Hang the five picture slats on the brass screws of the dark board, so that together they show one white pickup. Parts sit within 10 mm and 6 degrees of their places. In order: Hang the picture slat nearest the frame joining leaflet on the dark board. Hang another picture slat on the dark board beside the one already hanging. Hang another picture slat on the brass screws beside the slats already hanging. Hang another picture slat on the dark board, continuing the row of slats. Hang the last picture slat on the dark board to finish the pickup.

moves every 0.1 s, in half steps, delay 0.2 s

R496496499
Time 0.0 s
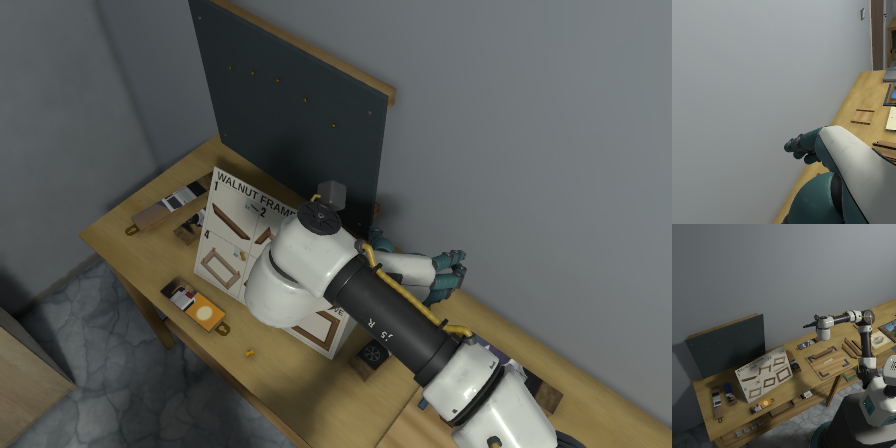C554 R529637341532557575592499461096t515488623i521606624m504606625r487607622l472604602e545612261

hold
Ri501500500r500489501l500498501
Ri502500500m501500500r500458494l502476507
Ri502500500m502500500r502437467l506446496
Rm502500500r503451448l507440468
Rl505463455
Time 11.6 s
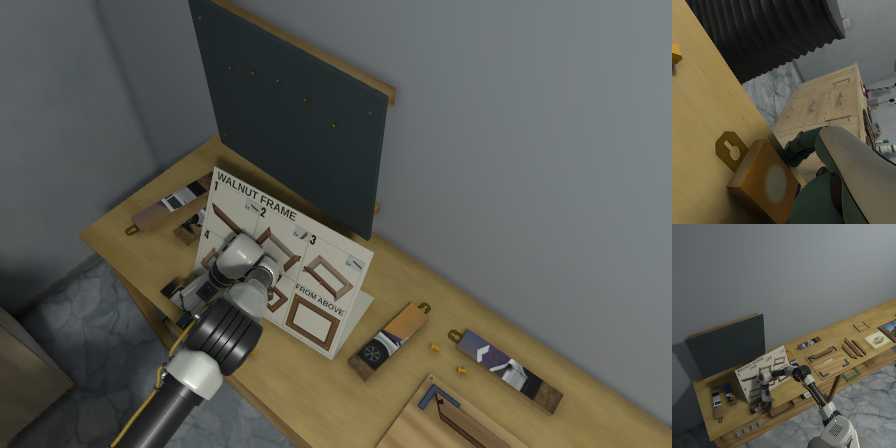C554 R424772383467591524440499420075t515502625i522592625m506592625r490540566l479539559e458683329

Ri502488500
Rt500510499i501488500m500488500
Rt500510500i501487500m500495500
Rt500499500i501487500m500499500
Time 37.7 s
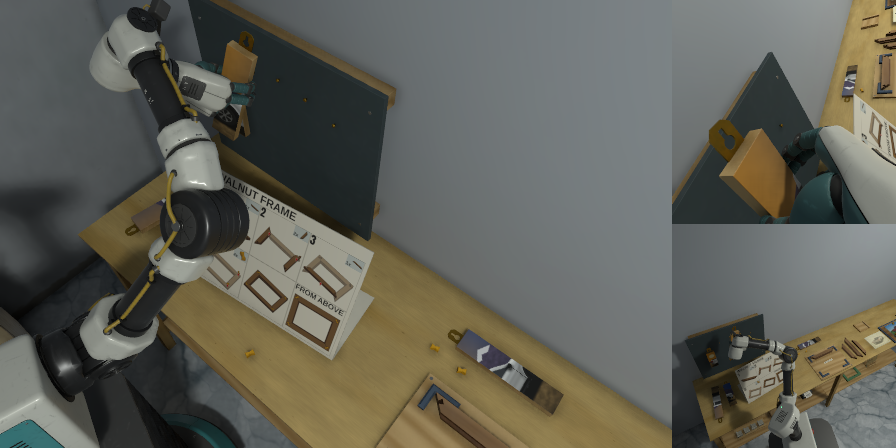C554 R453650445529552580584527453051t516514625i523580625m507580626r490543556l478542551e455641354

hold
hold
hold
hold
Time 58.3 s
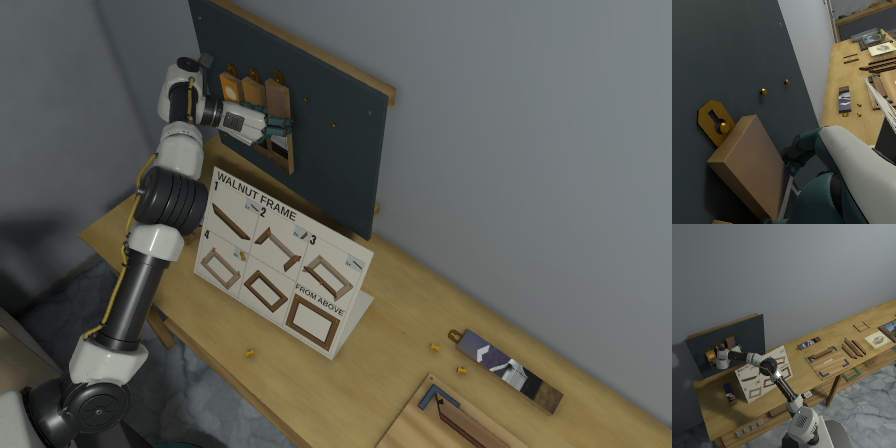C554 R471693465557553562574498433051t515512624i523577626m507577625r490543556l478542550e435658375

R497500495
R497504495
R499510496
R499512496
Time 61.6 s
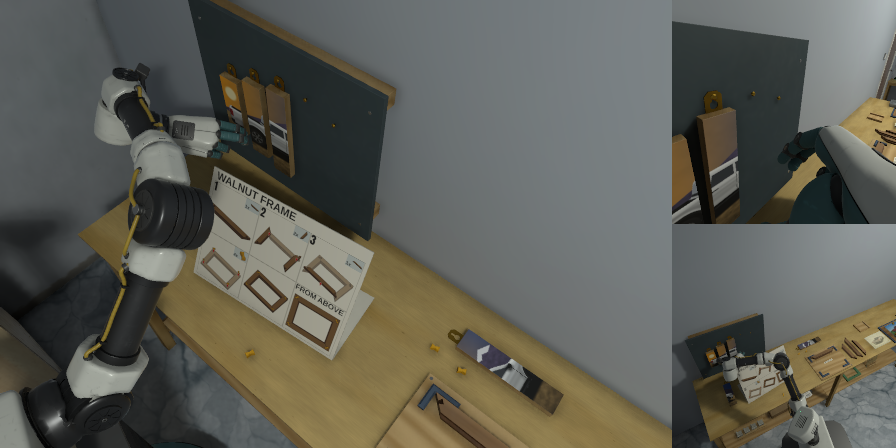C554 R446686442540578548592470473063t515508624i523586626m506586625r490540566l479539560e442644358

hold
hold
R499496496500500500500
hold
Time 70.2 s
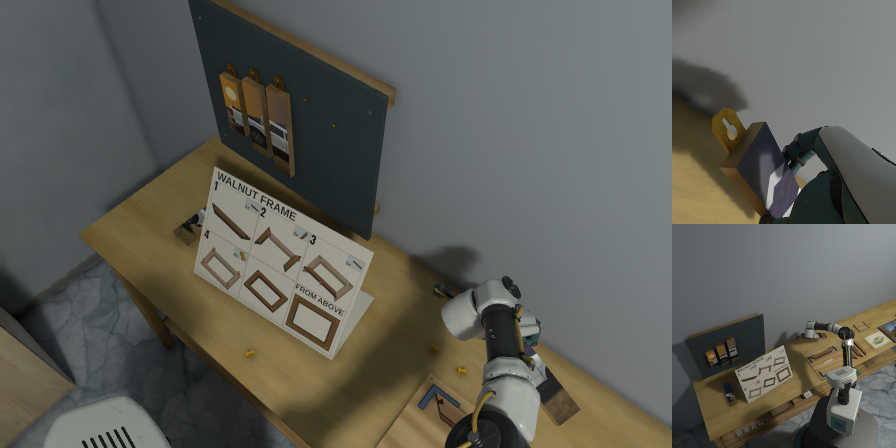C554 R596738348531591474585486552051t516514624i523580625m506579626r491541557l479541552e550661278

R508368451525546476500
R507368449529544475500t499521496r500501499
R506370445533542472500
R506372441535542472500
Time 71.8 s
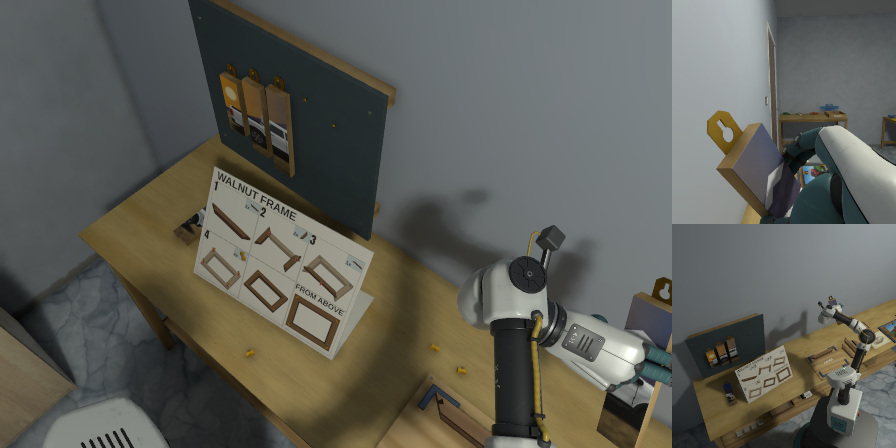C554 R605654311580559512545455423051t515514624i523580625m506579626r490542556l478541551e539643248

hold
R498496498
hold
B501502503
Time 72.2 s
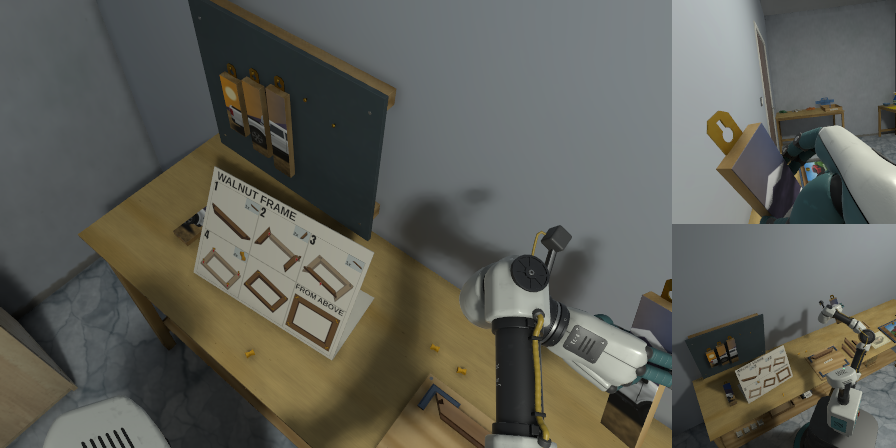C554 R605653311582556513542458420051t515514624i523580625m506579626r490542556l478541551e539642248

B504507512
B509515525
R491494504500500498500 B514524539
B518532550
B521538560
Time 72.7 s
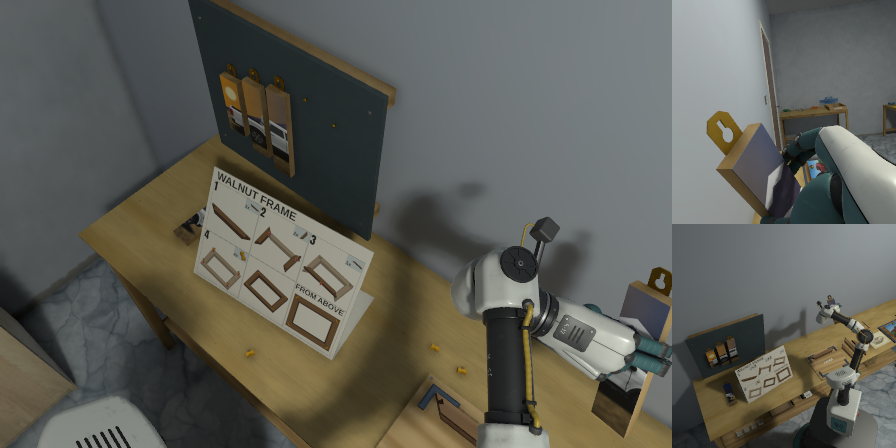C554 R601653318581556516545458421051t515514624i523580625m506579626r490542556l478541551e536642254

B523542568
B524545573
B524548576
B525549577
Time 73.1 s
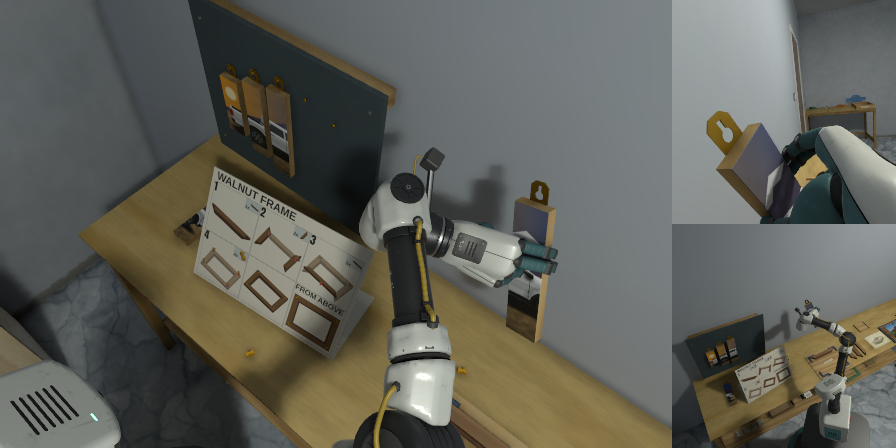C554 R570653356578556530558457430051t515514624i523580625m506579626r490542556l478541551e518642280

B524547575
B523543570
B521539563
B518534555
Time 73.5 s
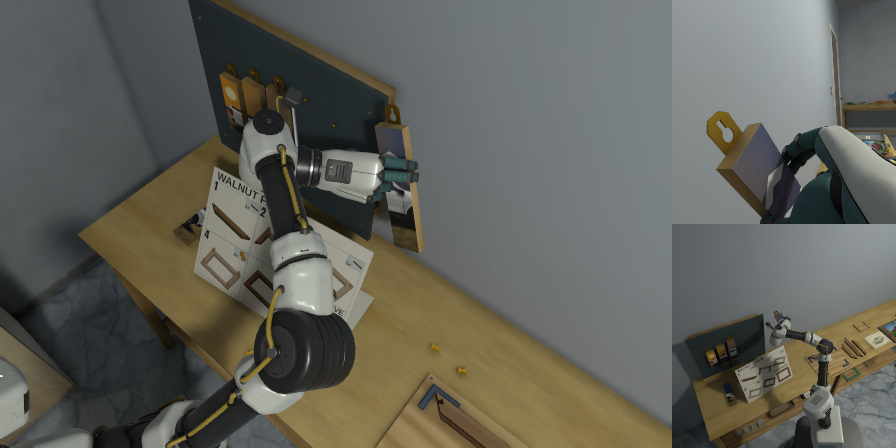C554 R521653395569556546572457445051t515514624i523580625m506579626r490542556l478541551e488642309

B514527543
Rt501521496r500501499 B510518530
B506510517
hold
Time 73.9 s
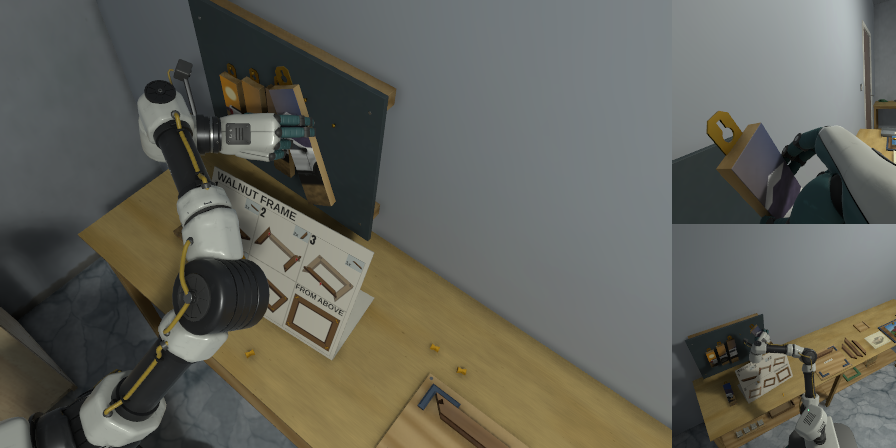C554 R481653416560556557580457457051t515514624i523580625m506579626r490542556l478541551e463643326

hold
hold
hold
hold
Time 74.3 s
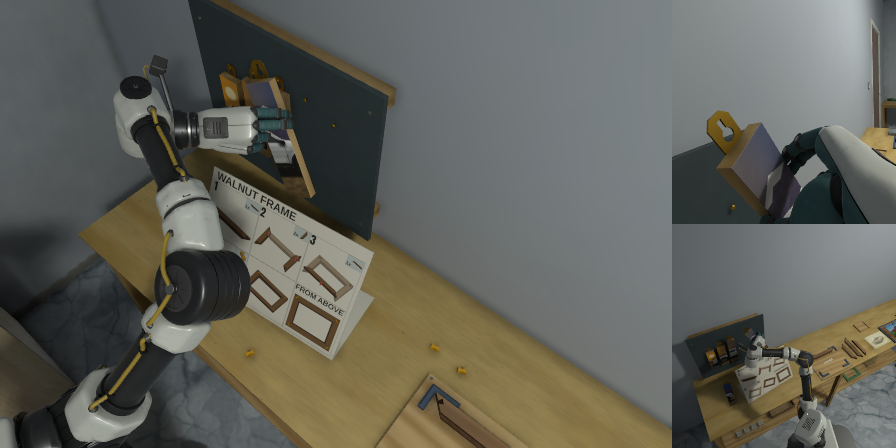C554 R475653419558556559581458460051t515514624i523580625m506579626r490543556l478541551e459643329

R493494495
hold
hold
hold
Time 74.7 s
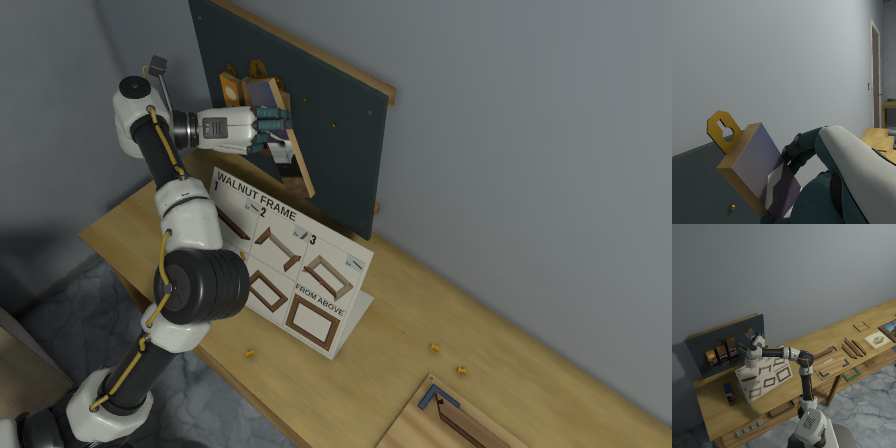C554 R474653419558556559581457460051t515514624i523580625m506579626r490543556l478541551e458643329

hold
hold
R504504528
R509516558502502502500
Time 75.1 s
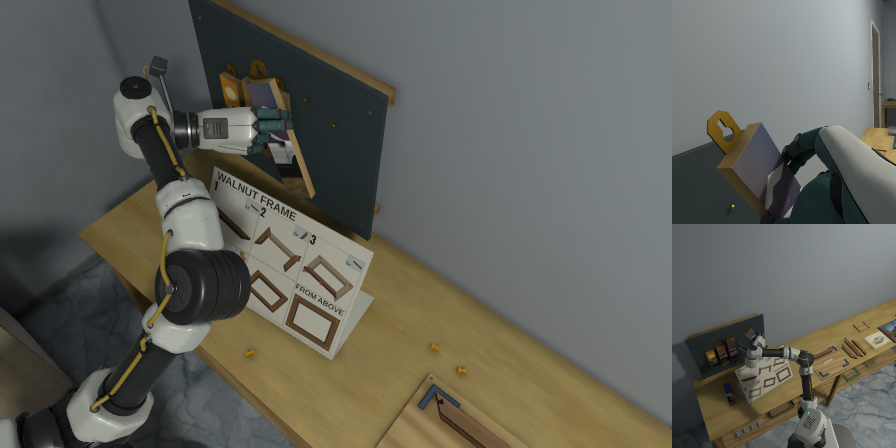C554 R474653419558556559581457460051t515514624i523580625m506579626r490543556l478541551e458643328

R511544577514508507500
R508570576527512512500
R507596560536516517500
R509608541541520520500
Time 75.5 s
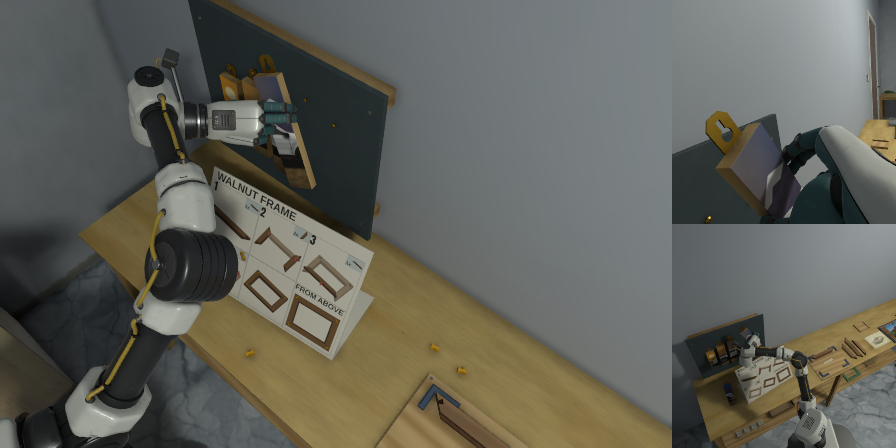C554 R476659431559554560581463455051t515514624i523580625m506579626r490543556l478541551e453643336

R509610525537520520500
R512604518531516518500
R511588514518510515500
R509564512509504512500
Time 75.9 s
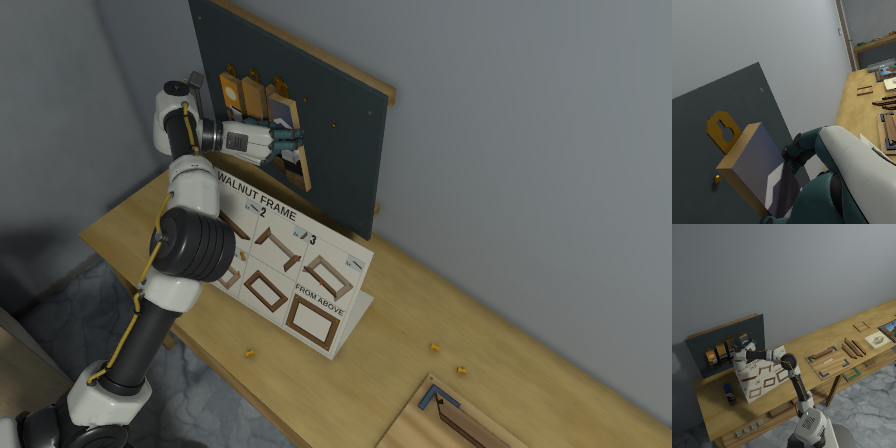C554 R478681440560546565577487438051t515514624i523580625m506579626r490543556l478541551e450650349

R503530505
R500508500
hold
hold
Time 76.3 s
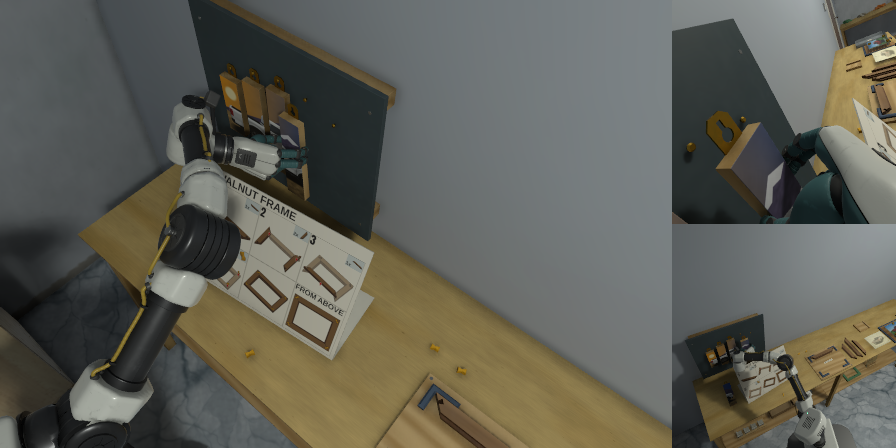C554 R480693443559546566576496435051t515514624i523580625m506579626r490543556l478541551e450655354

R499496496
R502496500
R509494521495502505500
R515492542494502510500
R516492544495500507500
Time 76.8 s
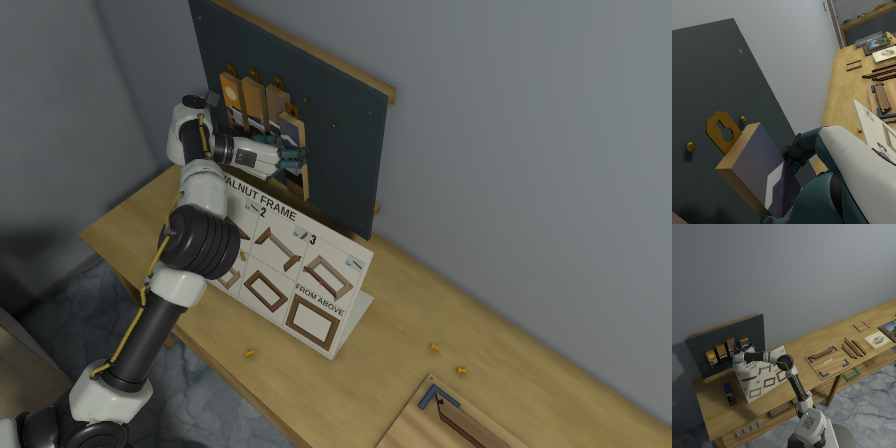C554 R480693443559546566576496435051t515514624i523580625m506579626r490543556l478541551e450655354

R515492530
R516494517
R515492511
R510494506
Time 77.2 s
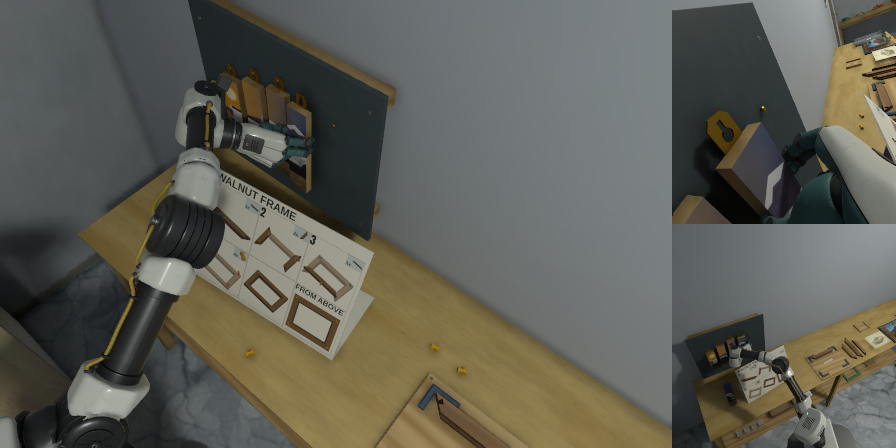C554 R483693451558551564575497434051t515514624i523580625m506579626r490543556l478541551e443657360

hold
hold
hold
R497496495
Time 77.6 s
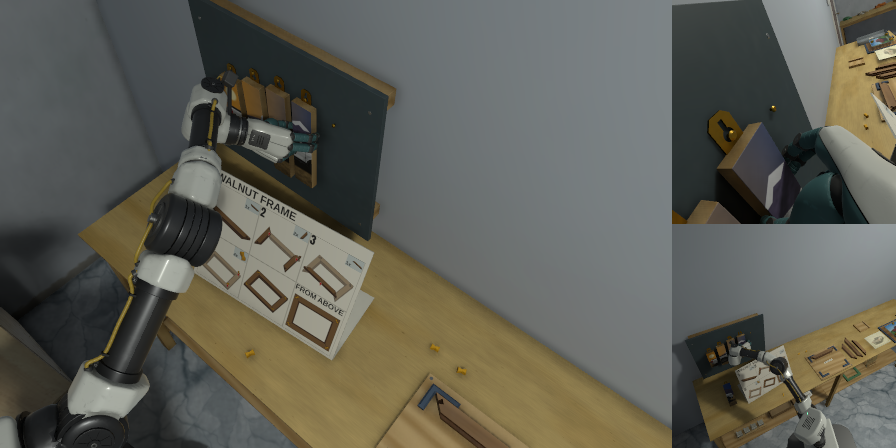C554 R485693453557551564576497435051t515514624i523580625m506579626r490543556l478541551e442658361

R497498495
R497502495
R499504496
R499510496
R499510496
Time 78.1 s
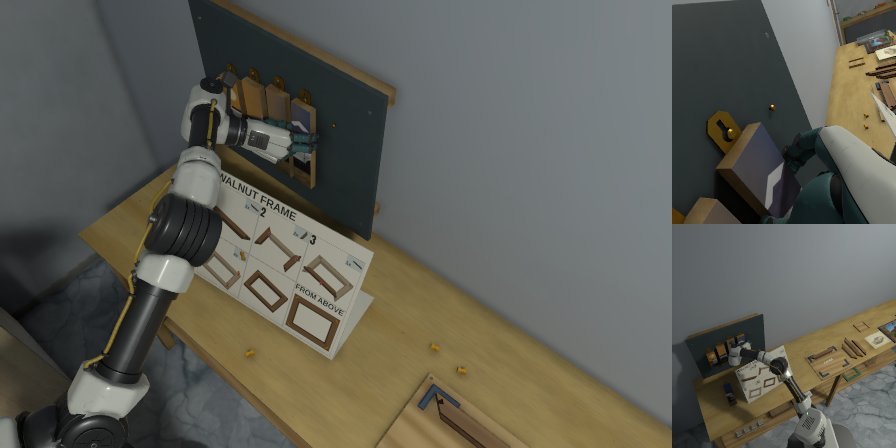C554 R485693453557551564576497435051t515514624i523580625m506579626r490543556l478541551e442658361

R499510496
R499508496
Rt501521497i498494500m500485496
hold
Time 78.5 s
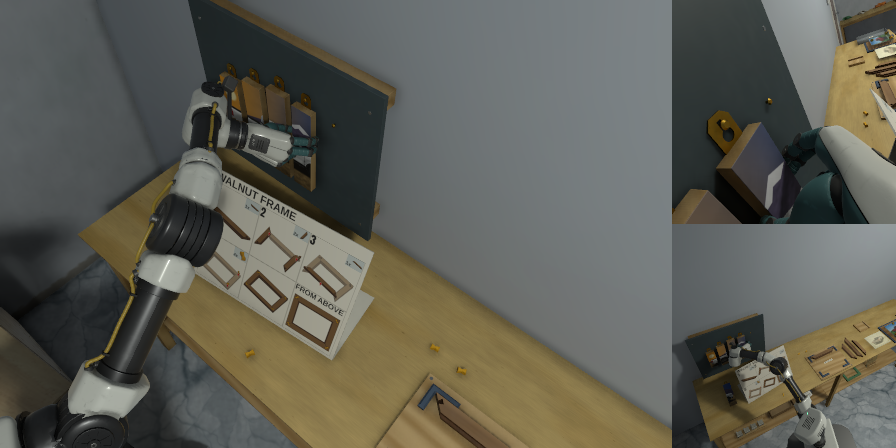C554 R485696453558551564576497435051t515514624i523580625m506579626r490543556l478541551e443659362

hold
R499500496t500511499i500497500m500492499
Rt499500500i501500500m499500500
R499498496t500498500i501502500m500502500
Rt499496500i500504500m500504500
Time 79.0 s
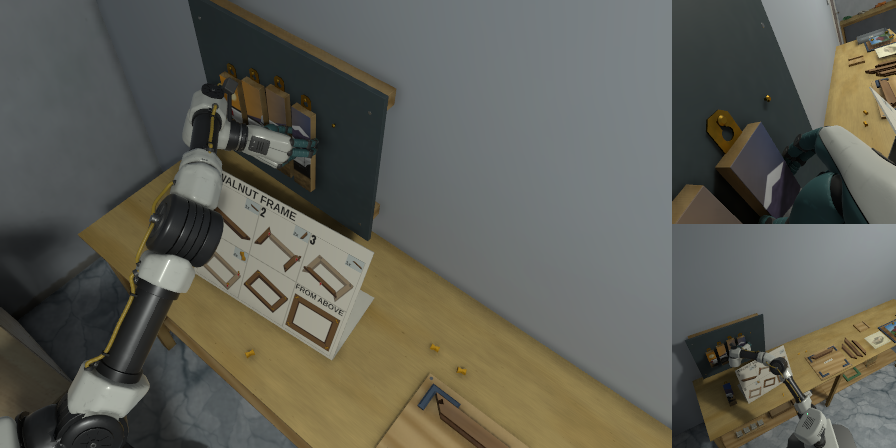C554 R485697453558550564576497435052t517513625i522581626m507580626r490543556l478541551e443659362

Rt499495500i500506500m500506500r500499502l500499502
Ri501503500r500497503l501497503
Rt499498500m500502500r500498506l500498505
Rr500499504
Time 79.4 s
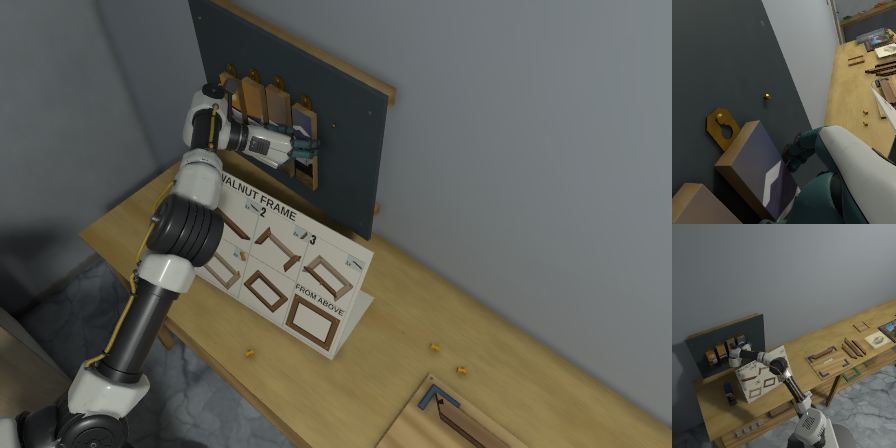C554 R485697453557551564576497435062t516509625i523586626m506585626r490542557l478541552e443659362

R493496487l501500503
R482496475t500501500r500500502l501500502
R466490458r500500502
R453482443498502502500r500500502l500500502
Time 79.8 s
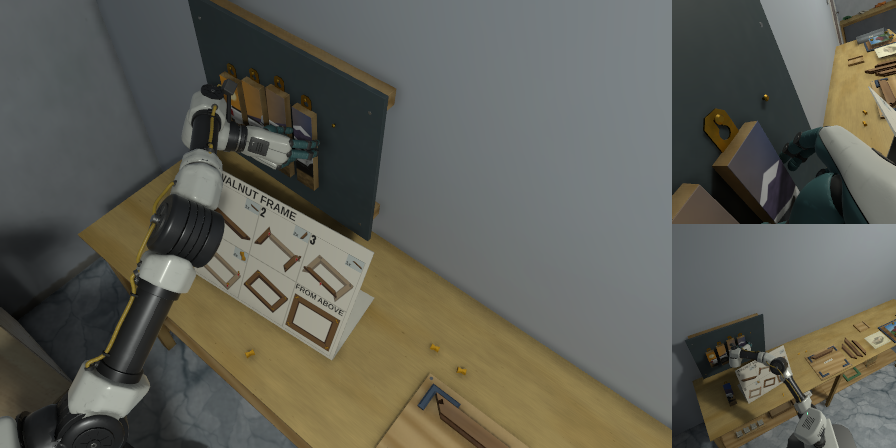C554 R484697452557551564576497435064t515507625i524586626m507586626r490540562l479539557e443659362

R440462433492502508500r500500502
R432438433483502514500r500500502
R424432433476502522500r500500502l500500501
R418450434470500529500
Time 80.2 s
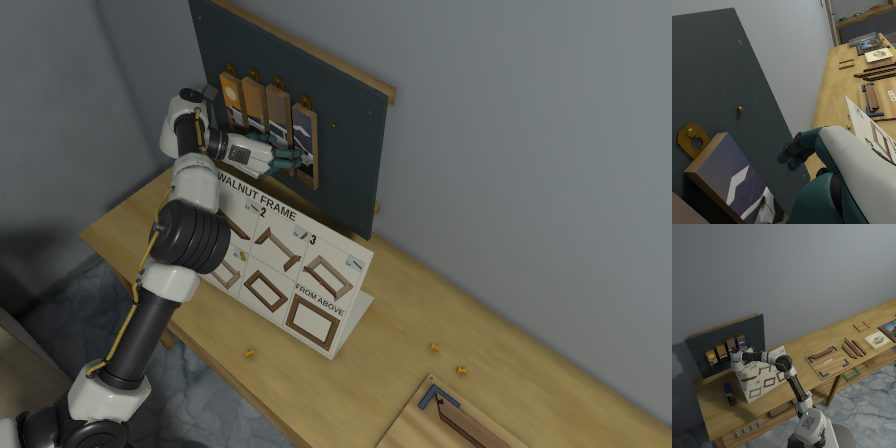C554 R474693441556555562575497434063t515508625i524586626m507586626r490540564l479539559e447654355

R424484443468496532500
R438512458472496529500
R462522476480496521500
R481512490
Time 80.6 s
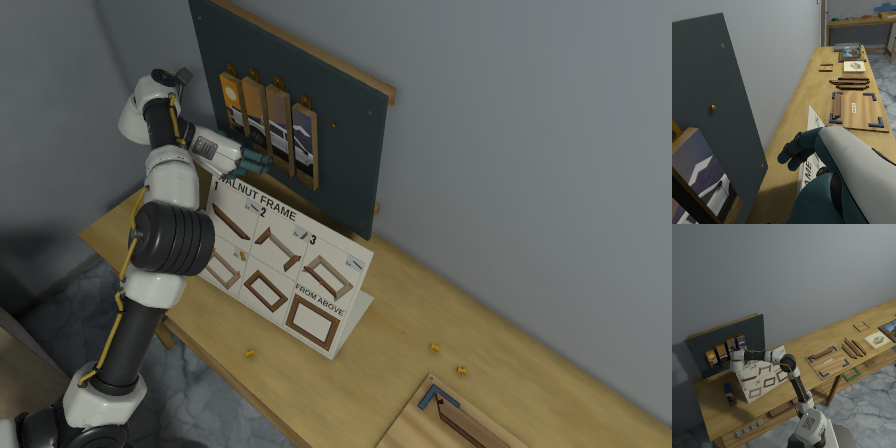C554 R459687429544575550576498435063t515508625i524586626m507586626r490540566l478539560e444645348

hold
hold
hold
R499496496
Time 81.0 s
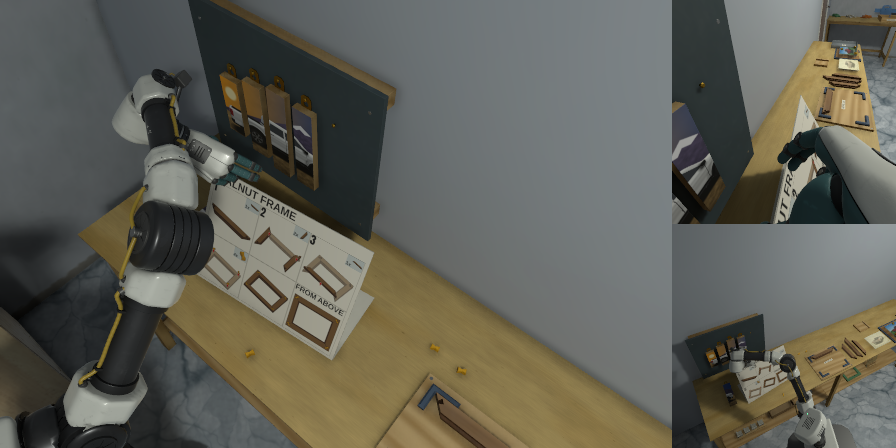C554 R455690427538581545577499436063t515508625i524586626m507586626r490540566l478539560e443645348

hold
B502499501
B509498502
B518496505
B528494507
R495500505498500500500 B535491509
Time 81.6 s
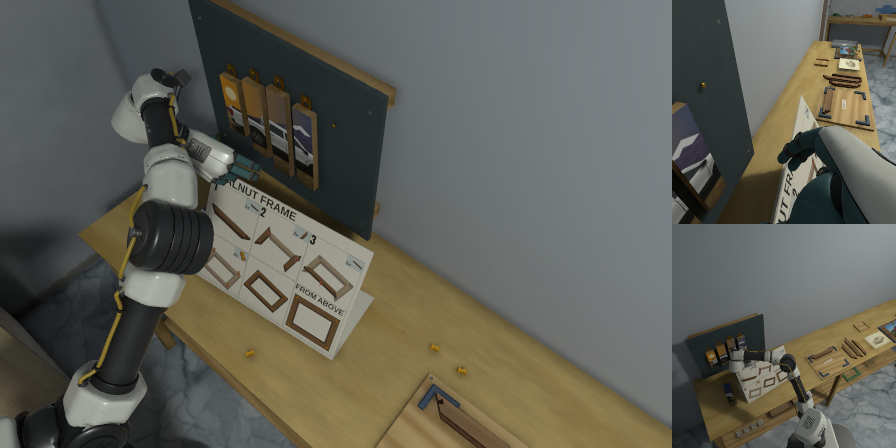C554 R455689428537581546577500437063t515508625i524586626m507586626r490540566l478539560e443645350

R495500505 B541490511
B543490512
B544490512
B543490511
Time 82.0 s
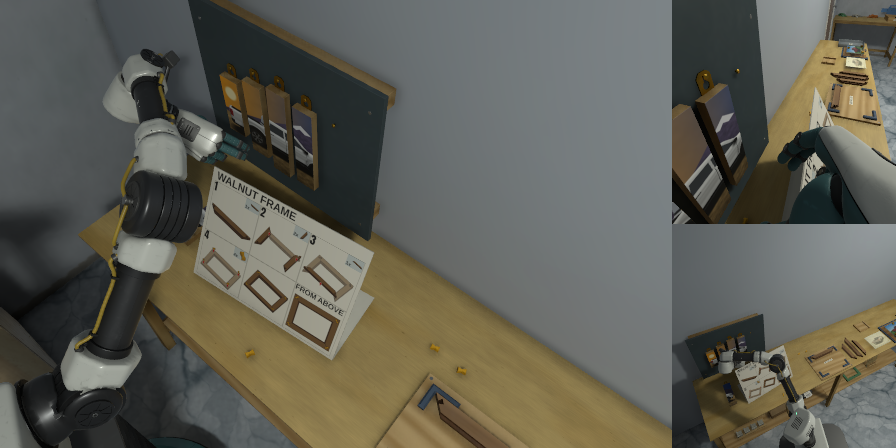C554 R446690444536581546579499439063t515508625i524586626m507586626r490540566l478539560e436645365

B539490510
B533492509
B525494507
B516496505
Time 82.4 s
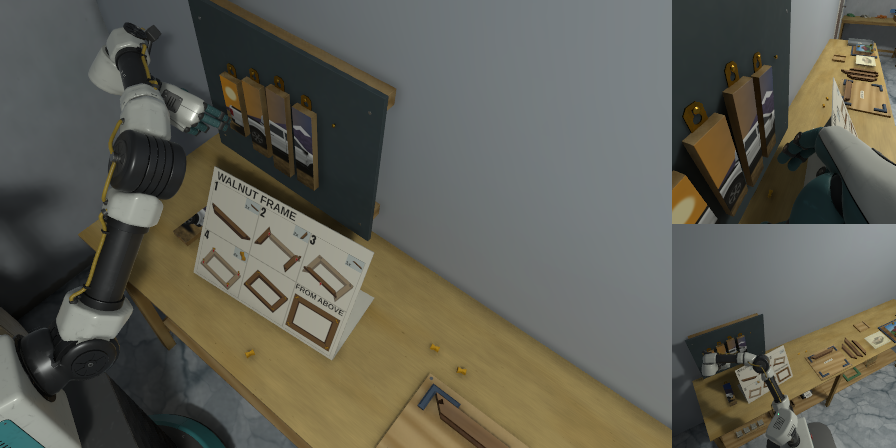C554 R433690465535581547581499441063t515508625i524586626m507586626r490540566l478539560e427645385

hold
hold
hold
R493526495493500504500t500493500i500506500m500506500 B501500500
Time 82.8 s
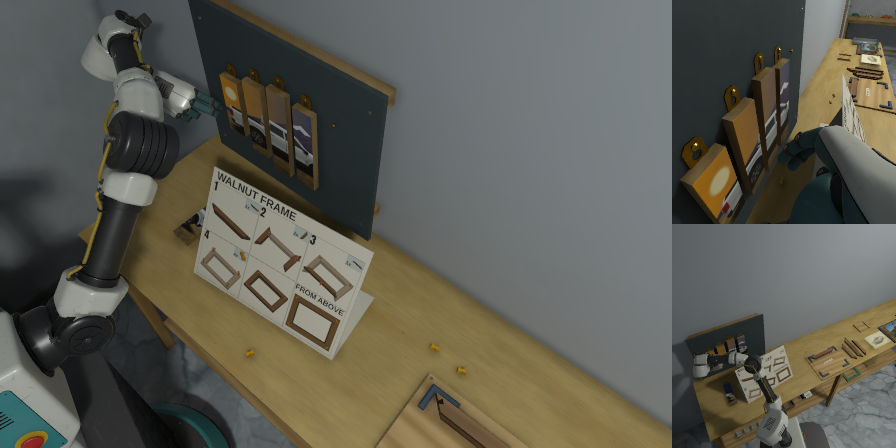C554 R428690473534581547582499443063t515508625i524586626m507586626r490540566l478539560e423644393

R485562497483502508500
R481592496476502511500i500505500
R481604488473502516500
R482608482470504523500
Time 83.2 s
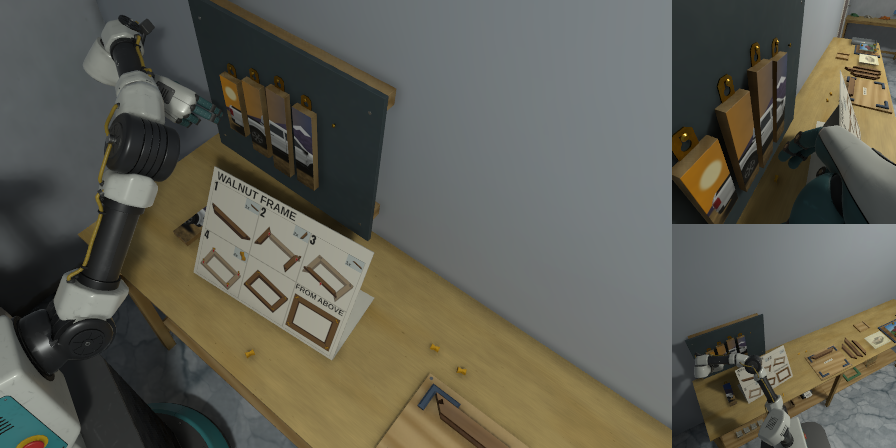C554 R427695472532584543582499442073t515503625i524590626m507591626r490540566l478539560e423646395

R483608479469504527500
R484610481470506529500
R487612480466506532500
R491608477464508532500
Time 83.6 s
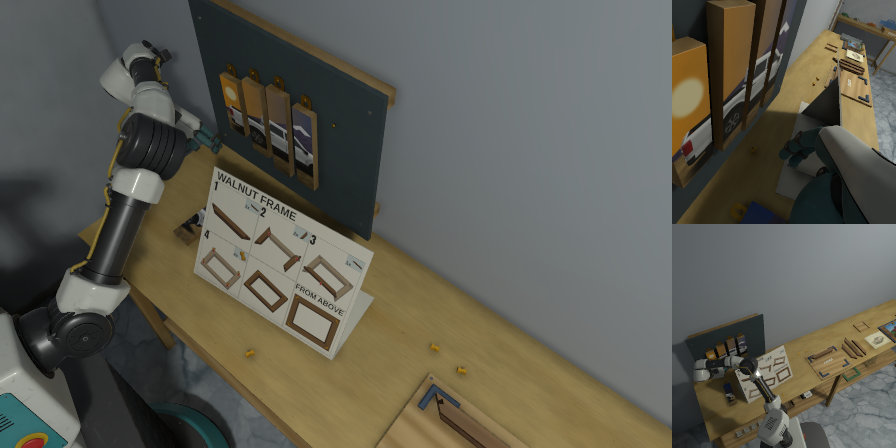C554 R423718469520595524580498441076t515501625i524592626m507592626r490540566l478539560e423654403

R496598472466508532500
R498582472471508527500
R500560473476506520500
R500532484486504511500
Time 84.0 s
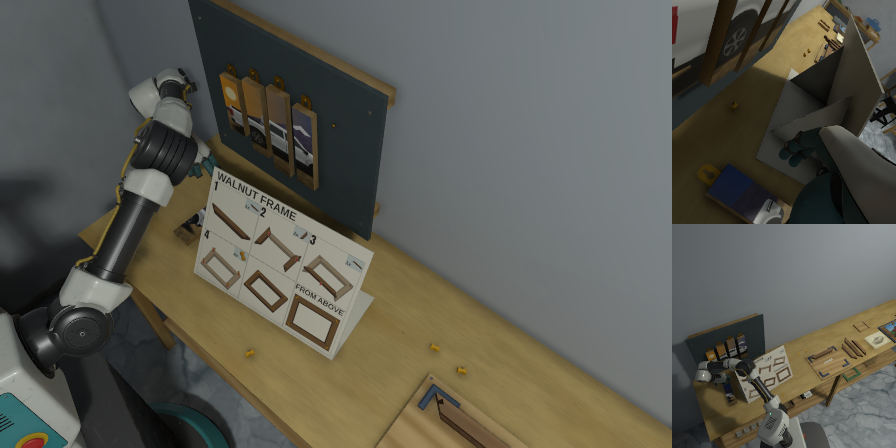C554 R420741464499600500577500437076t515501625i524592626m507592626r490540566l478539560e424666410

hold
R499496496
hold
hold
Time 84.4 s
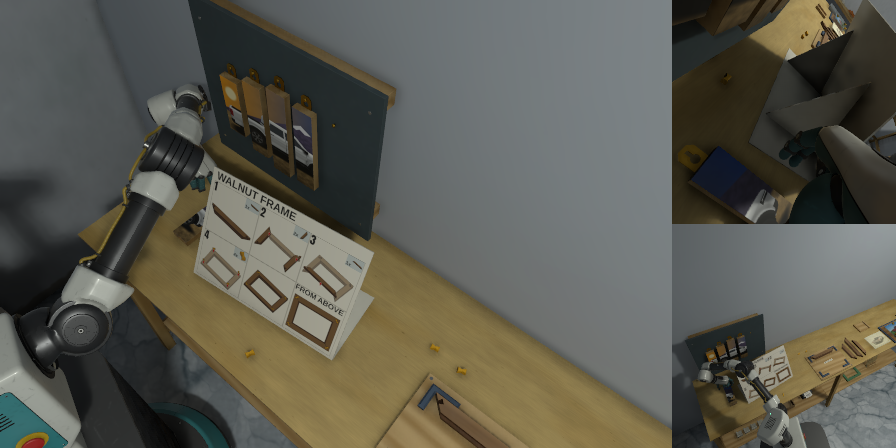C554 R420750460490599488575500434076t515501625i524592626m507592626r490540566l478539560e425672412

R512522499t500502500m500499499
R525550501t500509500i500496500m500496499r500500498l500500498
R527572500498502498500t500503500i500499500m500498500r499500500l501500500
R518576500t500510500i500494500m500494500r500500498l501501498
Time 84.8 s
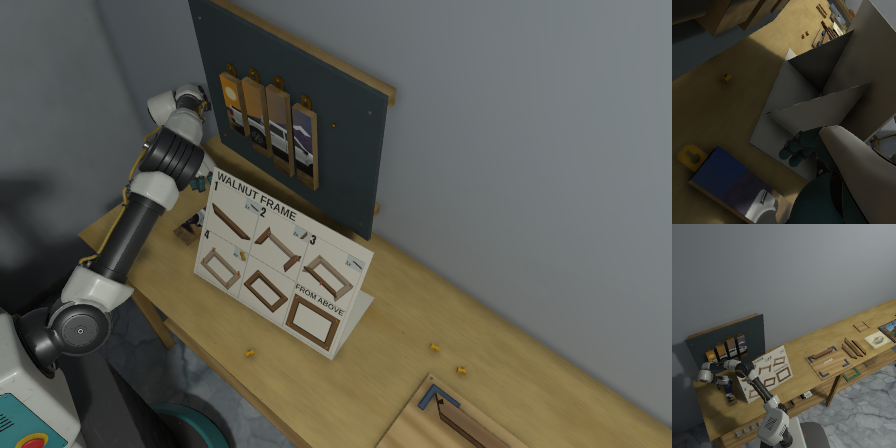C554 R421751461490599489575500434075t515502625i524592626m507591626r490540566l478539560e425672412

R508568500t500497500i500500499m500501500r500500501l500500501
R502554498i500501500l500500501
R499538496i500502500
R499524496
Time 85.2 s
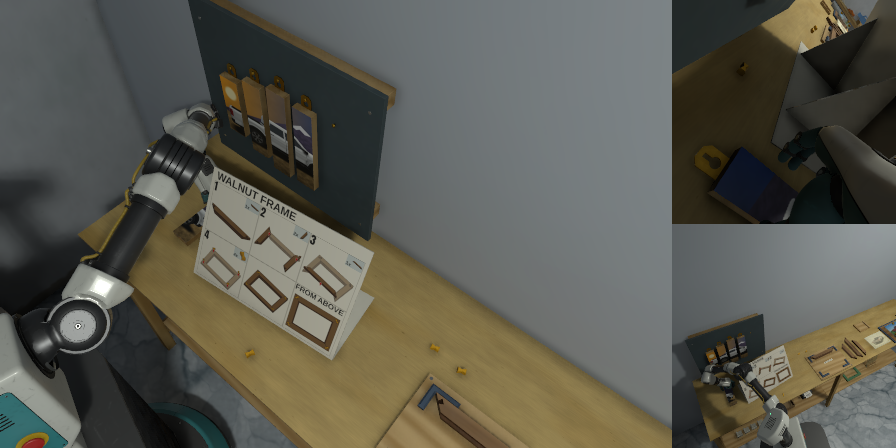C554 R425765461490599487575499433063t515509625i524588626m507587625r490540565l479539558e423680416

R500510498
hold
hold
Rt500505500i500494500m500494500
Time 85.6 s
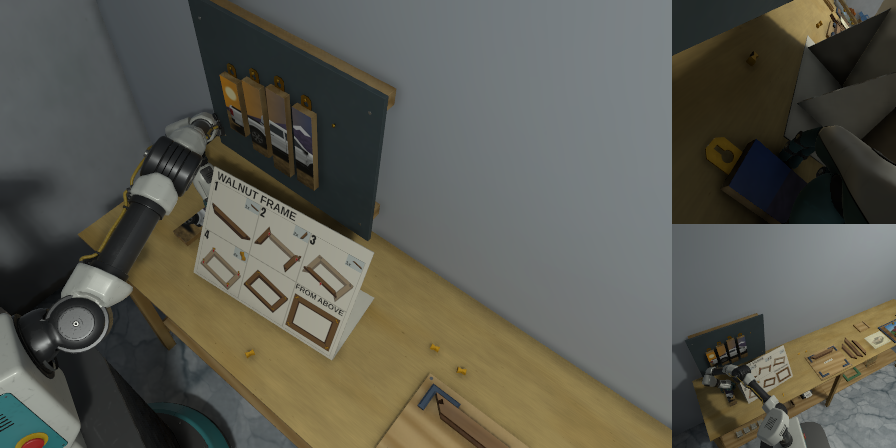C554 R425772461491599488575499433071t515504625i523590625m507590625r490540566l479539560e421683417

Rt500511500i500488500m500488500
Ri500487500m500488500
Rt500511500i500487500m500495500
R499502496t501501500i500499500
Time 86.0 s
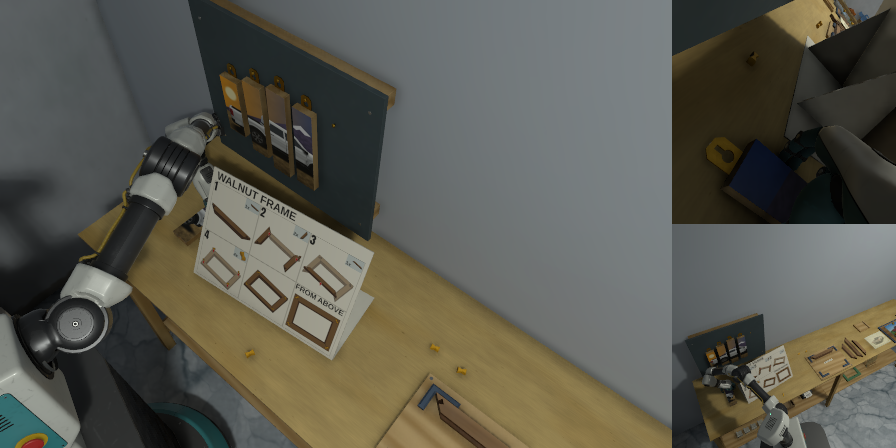C554 R425772461491599488575499433064t515507625i523588625m507584625r490540566l479539560e421683418

Rt501508499i500497500m500496499r500500498l500500498
Rt501515498i500494500m499491498r500500497
Rt502518498i500492500m499490498r500500497l501500497
R499498496t501519497i500488499m500486497r500500497
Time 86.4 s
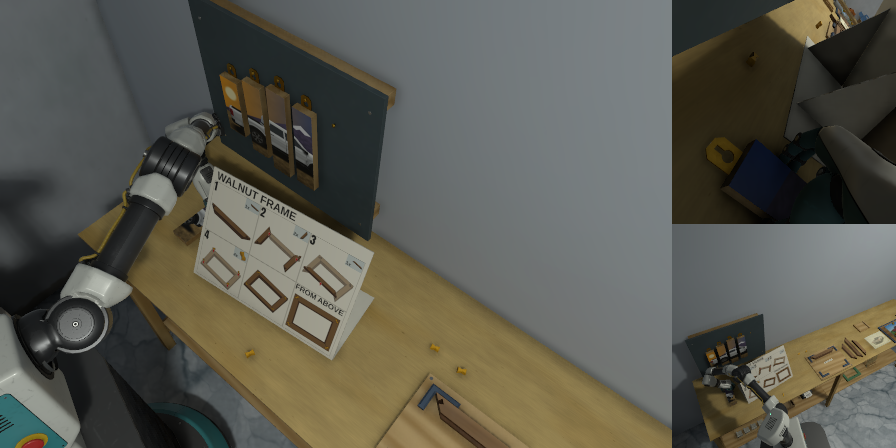C554 R425772461491599488575499433055t515512625i523583625m507580625r490540565l479539559e421683418

R495482497m500485497r500500497l501501497
R490460494t500519497r500500497
R479428490502500502500t500520497r500500497l500500498
R469404488506498501500t500521497r500501497l500500498
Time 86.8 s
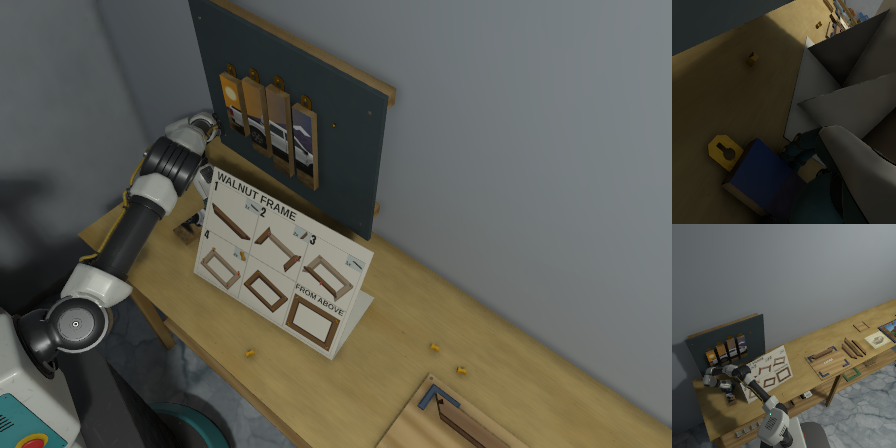C554 R425772461491599487575499433051t515514624i524580625m506580625r490540562l479539556e421682417

R457388491512496497500
R452382496517496494500
R457378499525496492500r499501498l500501498
R463374500531496493500
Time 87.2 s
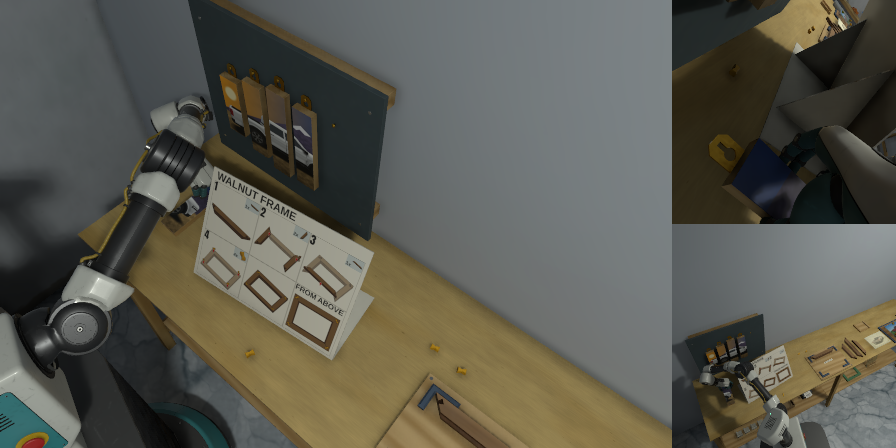C554 R419755460491599492576502435051t515513624i524579625m506578626r490541558l479540553e425673412

R473372498535498492500
R479370498538500494500r500502499l500501499
R487372497541502493500
R495372497544504494500
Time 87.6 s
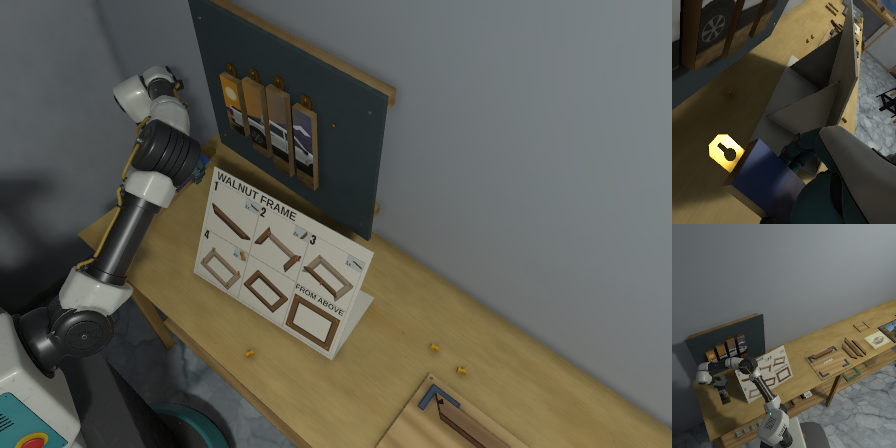C554 R412734461495599509577509437051t515513624i524579625m506578626r490542556l478541551e427659404

R502372498546506494500
R509374496548508496500
R516376497550510495500
R522380499552512495500
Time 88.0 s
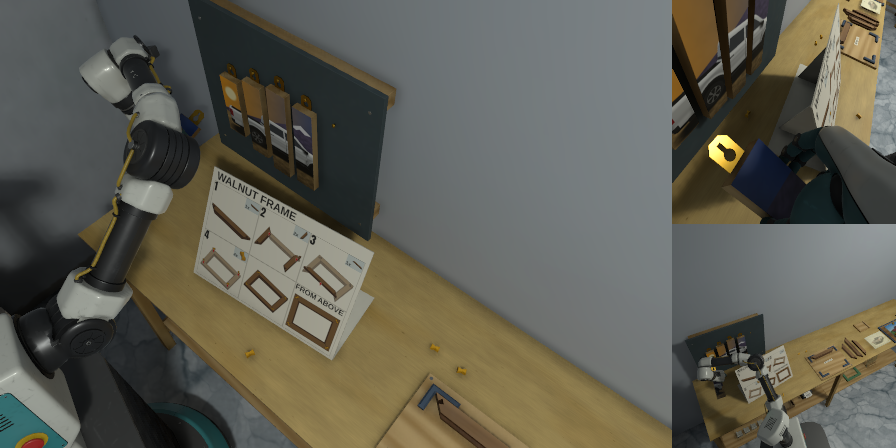C554 R411705463501591542577526442051t515513624i524579625m506579626r490543556l478542551e431648392

R528382504552512495500
R532392507552512495500
R533412509543512493500
R527438510533510493500
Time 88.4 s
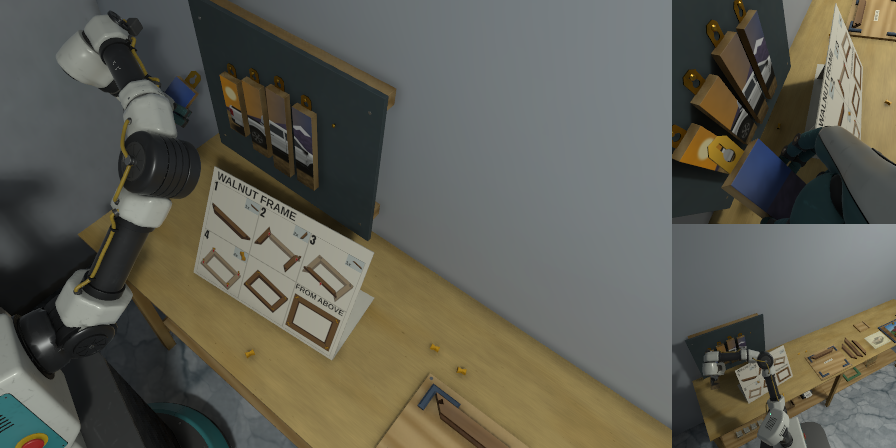C554 R415680464508570571574543448051t514513624i524579625m506579626r490543556l478542551e434641380

R516466507519506494500
R504486501
R499494496502500500500
hold
